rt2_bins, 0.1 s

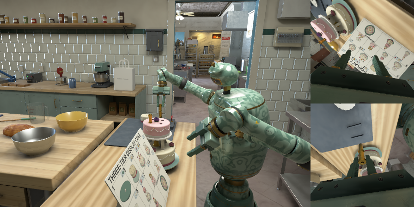R 467 -169 264, 6 38 -92, -99 16 0, 22. L 358 433 271, 59 -42 -69, 9 89 -46, 65. Base. Camera 488 1198 637, 1 -97 -26, -100 -1 1

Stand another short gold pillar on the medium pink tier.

0 128 145 134 128 128 128 255 128 128 128 128 128 128 104 128 128 128
